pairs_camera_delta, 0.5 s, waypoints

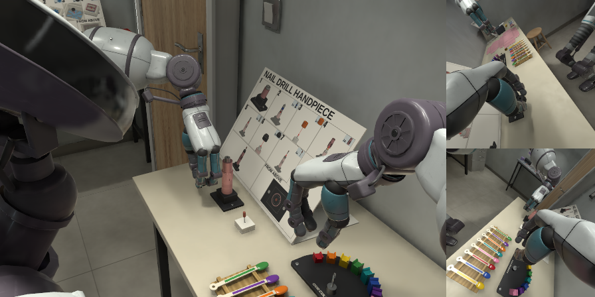R 148 133 628, 0 86 51, -55 -42 72, 17, tips 21 39 153, 34 77 155, 9 77 154. L -55 69 949, -3 86 51, -53 -44 72, 16, tips 21 -39 153, 34 -73 155, 9 -77 154. Camera 628, 1 -86 -51

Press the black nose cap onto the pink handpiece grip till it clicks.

R: position x=+1 y=+0 z=+0 rotation rx=-0.1 ry=+0.1 rz=+0.0 grip=+1 thumb thumb_x=+0 thumb_y=+0 thumb_z=+0 index index_x=+0 index_y=+1 index_z=+0 middle middle_x=+0 middle_y=+0 middle_z=+0 | L: position x=+47 y=-73 z=-30 rotation rx=+0.7 ry=-37.5 rz=-22.1 grip=-16 thumb thumb_x=+1 thumb_y=-10 thumb_z=-3 index index_x=-1 index_y=+5 index_z=-2 middle middle_x=+0 middle_y=+5 middle_z=-2
